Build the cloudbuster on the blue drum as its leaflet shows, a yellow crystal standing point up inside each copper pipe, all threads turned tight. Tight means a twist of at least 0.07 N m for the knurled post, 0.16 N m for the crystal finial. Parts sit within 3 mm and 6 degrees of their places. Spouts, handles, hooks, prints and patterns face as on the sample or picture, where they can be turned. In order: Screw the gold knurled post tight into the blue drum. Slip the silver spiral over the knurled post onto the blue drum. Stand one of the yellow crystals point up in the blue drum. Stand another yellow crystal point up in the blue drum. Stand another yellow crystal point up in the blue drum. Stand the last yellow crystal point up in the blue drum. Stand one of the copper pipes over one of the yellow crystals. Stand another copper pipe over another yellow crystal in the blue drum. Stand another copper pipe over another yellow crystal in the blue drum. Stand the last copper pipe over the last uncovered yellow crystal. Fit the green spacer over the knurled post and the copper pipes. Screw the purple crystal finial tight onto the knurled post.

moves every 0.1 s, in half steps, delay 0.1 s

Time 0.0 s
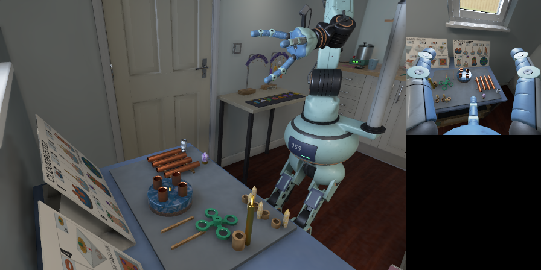C525 R547523435409523465476538589142t500418647i571541647m429541647e631469530

hold
B504501500
B516503500
B531506500
B544509500
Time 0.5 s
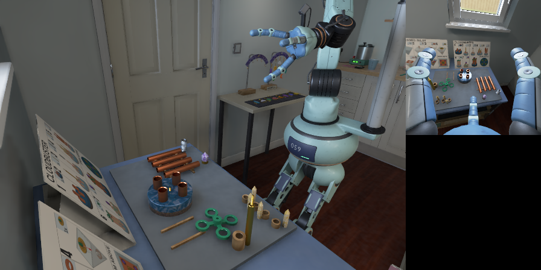C525 R546522433409522465475538589142t500418647i571541647m429541647e629469528

B552511500
B555511500
B553511500
B547509500
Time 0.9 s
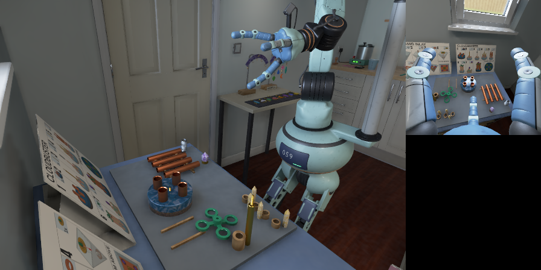C525 R529523415409523465476538589142t500418647i571541647m429541647e615469512

B535507500
B520504500
hold
hold
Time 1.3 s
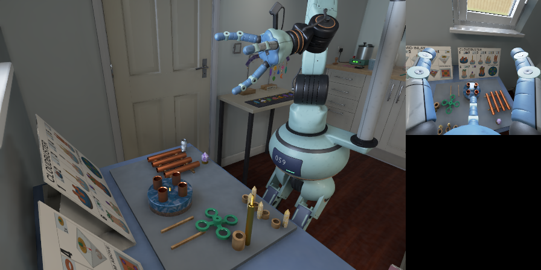C525 R519523404409523465476538589142t500418647i571541647m429541647e604469500

hold
hold
hold
hold
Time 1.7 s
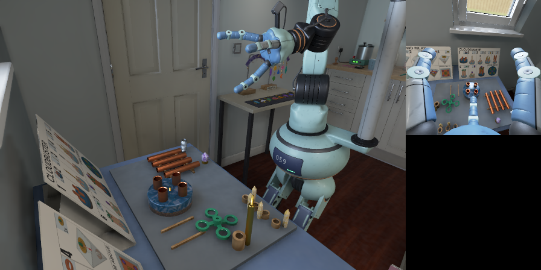C525 R521523405409523465476538589142t500418647i571541647m429541647e604469500

hold
R502506485496506491500t500503500i497498500m503498500
R503514467492514482500t500512500i490494500m510494500
R503528446491524472500i490494500m510494500
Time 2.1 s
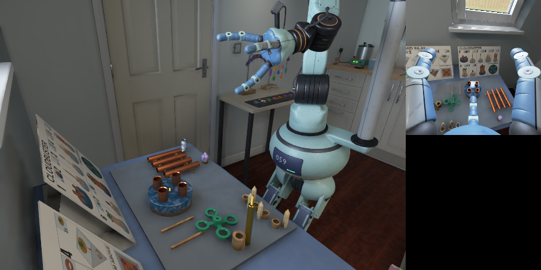C525 R521524403409526468480541589142t500420647i569540647m431540647e603469499

R505542436491532460500t500510500i491495500m509495500
R507554428490536453500t500507499i491495499m509495499
R509564424489540450500t500506500i491495500m509495500
R509572424490542448500t500505500i490495500m510495500
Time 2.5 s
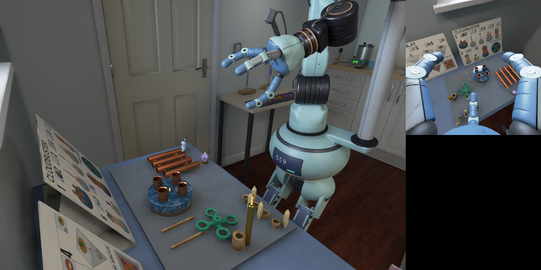C525 R522534390415551487516548586116t500433647i556533647m444532647e596470480

R509576424491542444500t500506500i490494500m510494500
R508580426488542440500t500507500i490494500m510494500
R505582427486540439500t500508500i490494500m510494500
R505582427485536438500t500508500i490494500m510494500
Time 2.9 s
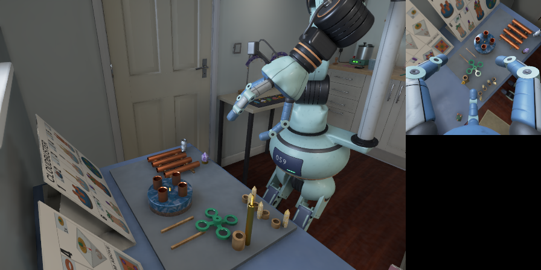C525 R525552374443582506561537570093t500441647i545526647m455526647e588478453

R505582427484534435500t500508500i490494500m510494500
R503580430481530436500t500508500i490494500m510494500
R503574439482522443500t500508500i489494500m511494500
R500558463486514464500t500511500i489494500m511494500
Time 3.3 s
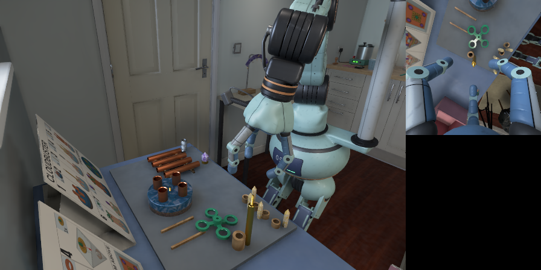C525 R527571358488599504587508549069t500450647i534519647m466519647e575495434

R499540486493506484500t500512500i489494500m511494500
R501518498t500512500i494496500m506496500
Rt500512500i495497500m505497500
R500500500t500512500i496498500m504498500
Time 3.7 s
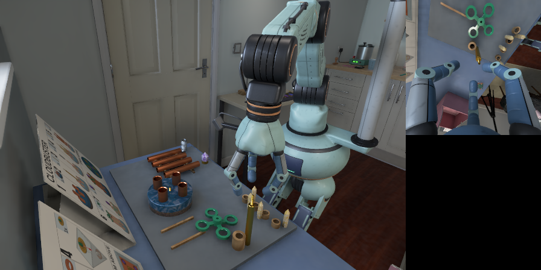C525 R528578355500600500589500545044t500464647i523513647m477513647e569502430

Rt500504499i498499499m502499499
Rt500508497i487492495m513492495
Rt500505500i499499500m501499500
Rt500509498i490494496m510494496
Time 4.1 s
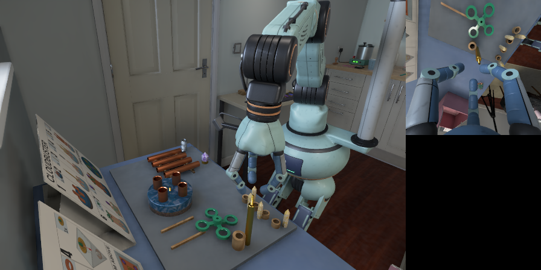C525 R528578355500600500589500545027t500474645i516509645m484509645e569502430

Rt500517493i482490489m518490489
R501502503t500500501i504503502m496503502
R502512508
R505526515i513508506m487508506
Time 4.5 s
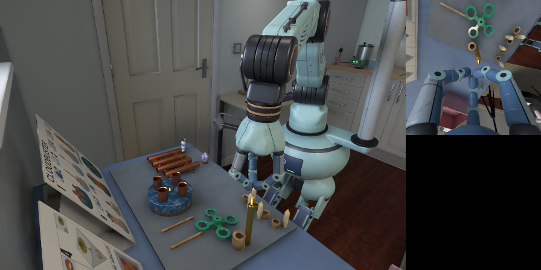C525 R528578355500600500589500545009t500484643i509505642m491505642e569501430

R504538516i507504502m493504502
R504544514
R502548508
R501550503
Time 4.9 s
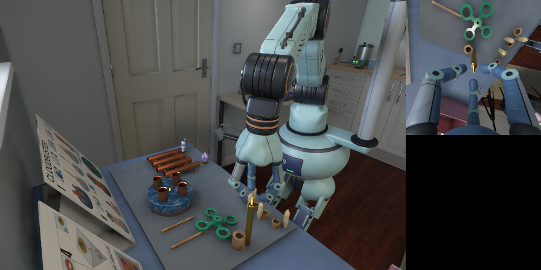C525 R529587358500600500589500545030t500477647i520511646m480511646e570500432

R500546500
R500534500
R500520500
hold
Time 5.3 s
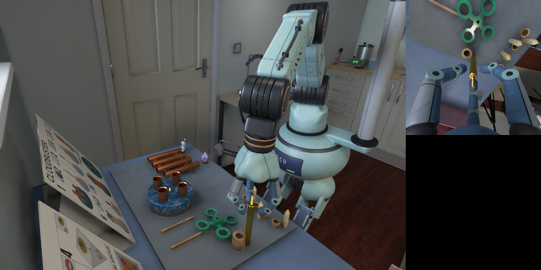C525 R529596359500600500589500545030t500477647i520512646m480512646e568502430

hold
Rt500505500i496498500m504498500
hold
Rt500505500i496498500m504498500
Rt500505500i496497500m504497500
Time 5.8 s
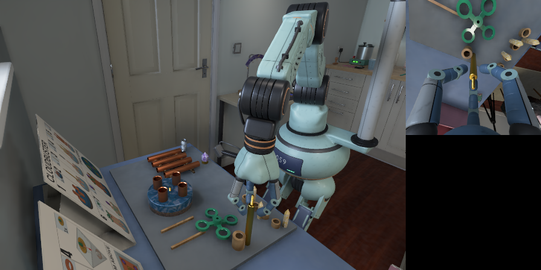C525 R529596359500600500589500545025t500481647i518510647m482510647e568503430

Rt500505500i496497500m504497500
Rt500505500i496497500m504497500
Rt500505500i495498500m505498500
Rt500501500i495498500m501500500
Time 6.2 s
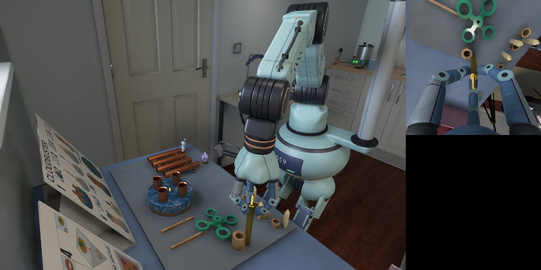C525 R529596359500600500589500545014t500486647i514508647m486508647e568503430

Rt500504498i495497497m505497497
Rt500511494i486492491m514491491
Rt500515492i483490488m519489488
Rm518490489
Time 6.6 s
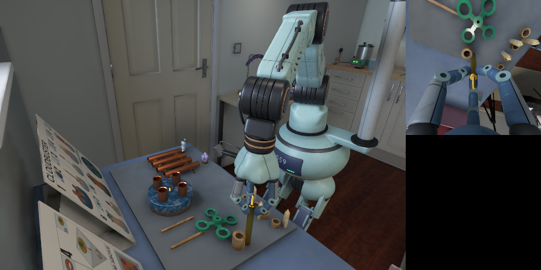C525 R529596359500600500589500545011t500487647i512507647m487507647e568503430

Rt500513493i485491490
hold
hold
R500482500
R502466501
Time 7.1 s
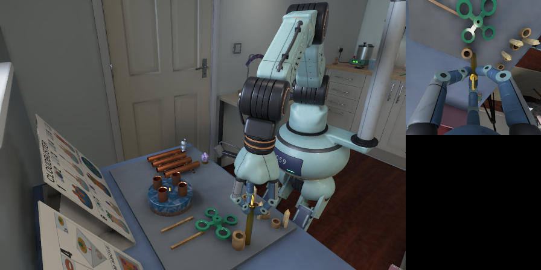C525 R529596359500600500589500545010t500488646i511506646m488507646e568503430

R502454501
R497450505
R476444518500502500500t500514492i483490489m520489488
R452444535498504499500t500516491i480488487m522488486
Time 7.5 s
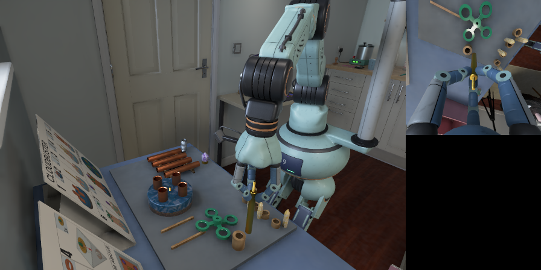C525 R528586359500600500589500545010t500488646i511506646m488507646e569500432

R432452551498506499500t500518490i478487485m524487484
R416460562500506500500
R408470567502506501500
R405478570503506499500
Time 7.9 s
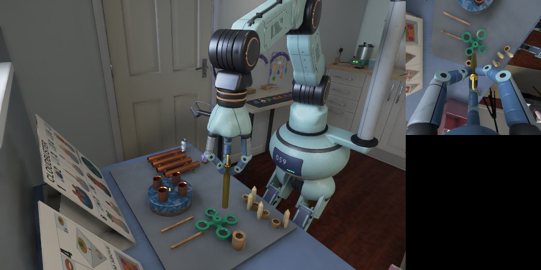C525 R512576371500600499591500541009t500489646i511506646m488507646e565497439

R406486568503506499500
R406490568503506499500
R405490570502504501500
R411492567499504502500
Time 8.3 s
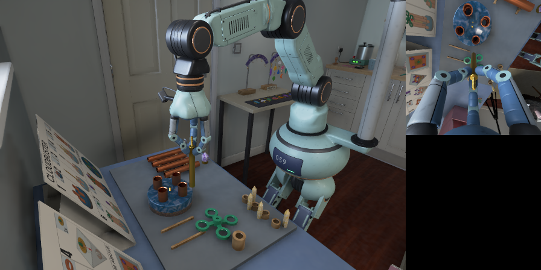C525 R491573386501600501593499537009t500489646i511506646m488507646e556500444

R432500554499504502500
R455510534
R478522515
R494530503
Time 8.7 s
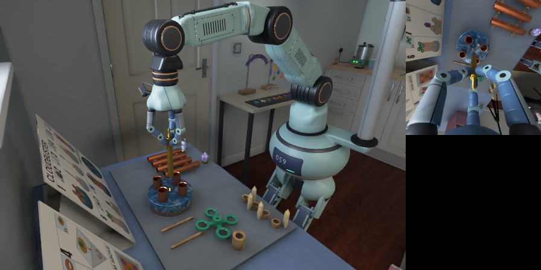C525 R478574396501600500594499535009t500489646i511506646m488507646e548504447

R500530500
R503526499
R501514498
R500504500
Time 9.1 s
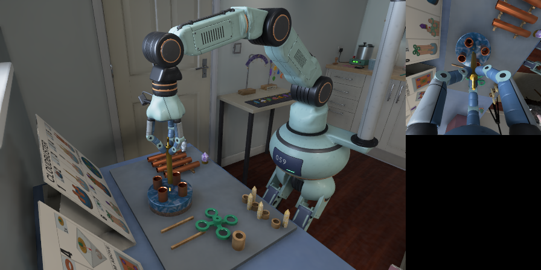C525 R478580396501600500594499535009t500489646i511506646m488507646e547505447

hold
hold
hold
R500502500
R498504499497500501500
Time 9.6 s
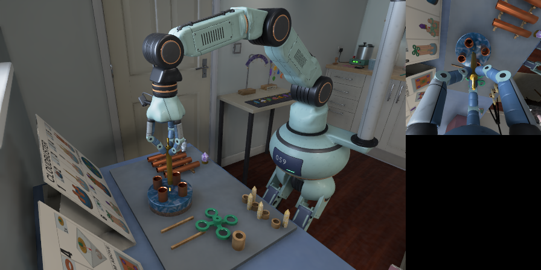C525 R478580396500600500594500535009t500489646i511506646m488507646e547505447

R498508499
R500508500
R500510500
R500510500
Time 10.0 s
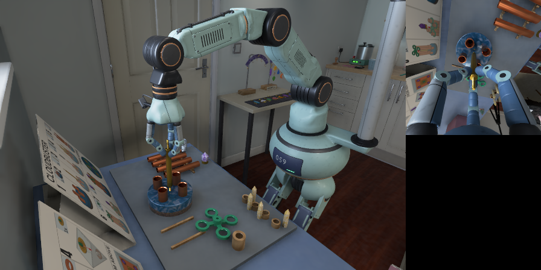C525 R477582396500600499594500535009t500489646i511506646m488507646e547505447

R500510500
R500508500
R500508500
R500508500
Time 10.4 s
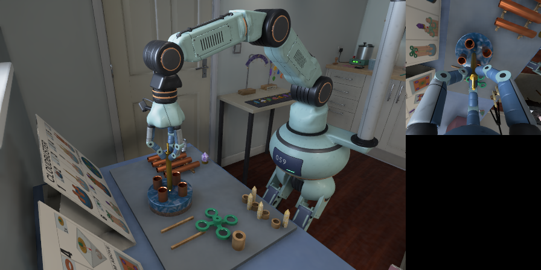C525 R477584396500600499594500535009t500489646i511506646m488507646e547506447

R500506500
R500502500
R500498500
hold
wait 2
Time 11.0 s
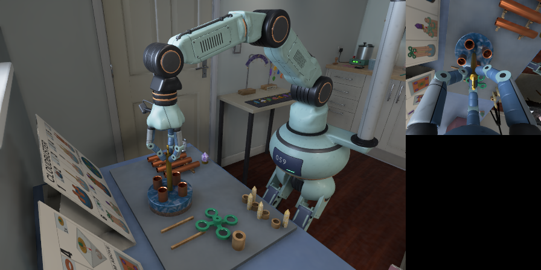C525 R477585396500600499594500535009t500489646i511506646m488507646e547506447

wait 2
R500500500502510501500t499516491i480489487m521488486
R500500500503524499500t499513493i484492490m517490489
R502500501501558498500t499511494i486493492m515492491
R502500501500590500500t499509496i488494494m513493493
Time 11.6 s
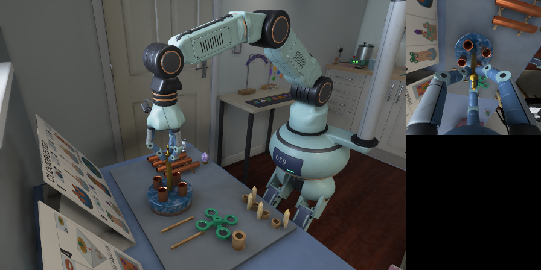C525 R477585396500600500598500522010t500489646i511506646m488507646e547506447

R502500501500606500500t499508496i490495494m511494494
R500500500500608500500t499507496i491496495m510494494
R500500500500608500500m510495495
R502500501500606500500t499506497i492496496m509495495
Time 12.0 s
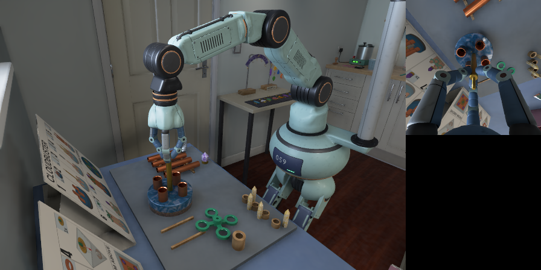C525 R477585396500600500584500446011t500488646i512507646m488507646e547506447

R500500500498608499500
R501500498498610499500
R501500498500608500500i492497497m508495496
R500500500500606500500
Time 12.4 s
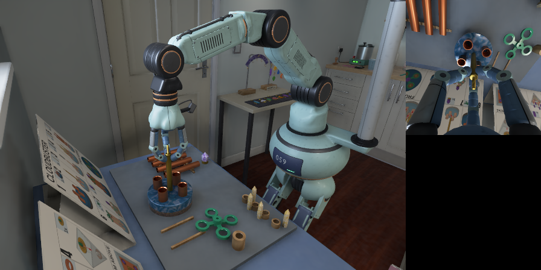C525 R478585396500600500519500402011t500488646i512506646m488507646e547506447

R500500500500608500500
R501500498500610500500t499506497
R501500498500608500500i493497496
R498500499498608499500m508496496
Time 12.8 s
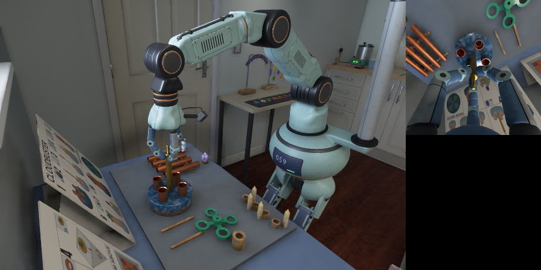C525 R478585396500600501442501419011t500488646i512506646m487507646e547506447

R498500499497608501500
R500500500499608502500
R500500500500610500500
R498500499500608500500
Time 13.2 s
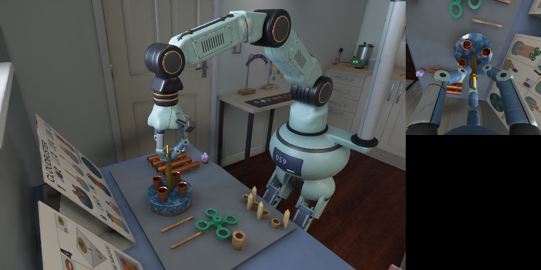C525 R478585396500600500401500487011t500488646i512506646m488507646e547506447

R498500499500608500500
R498500499498610499500
R497500501498610499500
R499500502500606500500
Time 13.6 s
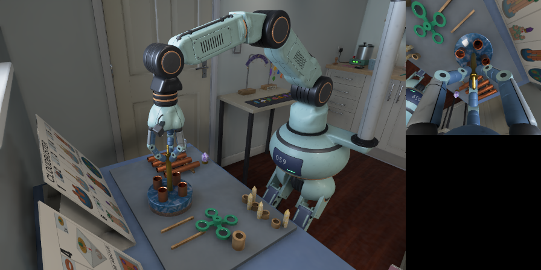C525 R478586396501600500423500563011t500487646i512506646m487507646e547506446

R500500500500608500500
R500500500499608502500
R499500502500608500500
R499500502500608500500
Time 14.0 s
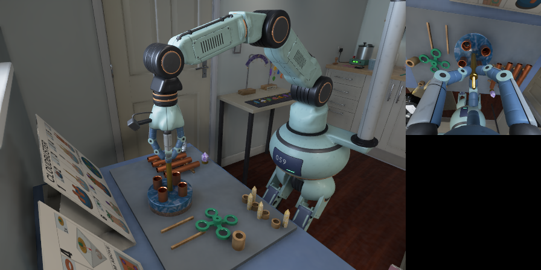C525 R478586396500600500493500600011t500487646i512506646m488507646e547506447

R499500502500608500500
R499500502500602500500t500504498i495498498m506496497
R499500502500564500500t500501499i498499499m502499499
R500500500500522500500t500499500i501501500m499501500
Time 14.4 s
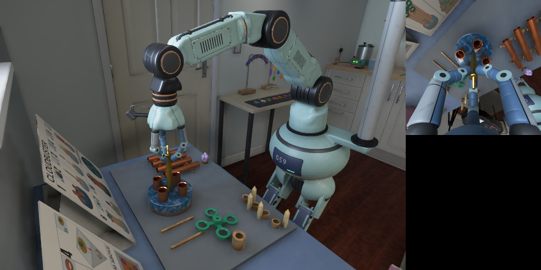C525 R477586396500600500563500578012t500487646i512506646m487507646e547507446

Rt500497500i503502500m497502500
R500500500500500500500t500495500i505503500m496503500
Rt500492500i506504500m494504500
Rt500494500i504503500m496502500
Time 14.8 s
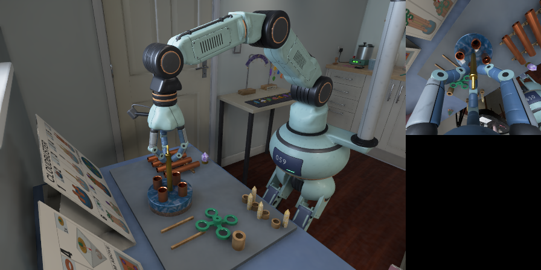C525 R477586396500600500566500575019t500483646i515508646m484509646e547507446

Rm498501500
R500500500500492500500
R500500500500454500500
R500500500500412500500
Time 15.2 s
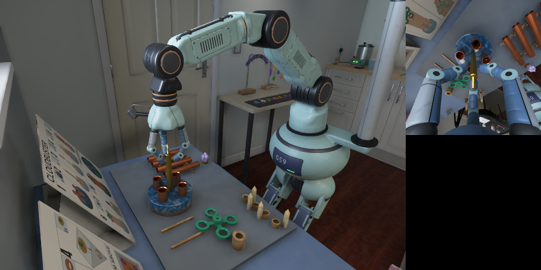C525 R477586396500600500561500579027t500478646i518511646m481511646e547507446

R500500500500394500500
R500500500500392500500
R500500500500390500500
R500500500500390500500
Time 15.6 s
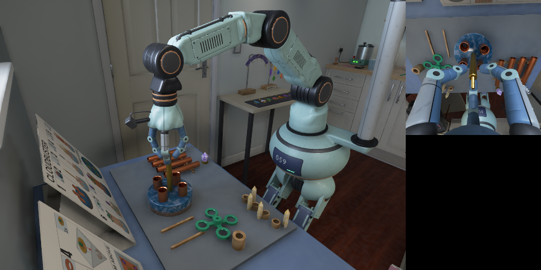C525 R477586396500600500487500599027t500478646i518511646m481511646e547507446

R500500500502390501500
R500500500502390501500
R500500500500390500500
R500500500500390500500
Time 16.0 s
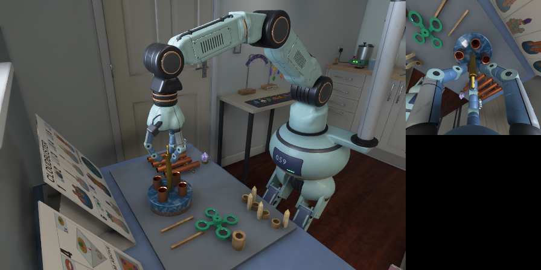C525 R477586396500600500418500557027t500478646i518511646m481511646e547506446

R500500500500390500500
R500500500500388500500
R500500500500388500500
R500500500502390501500
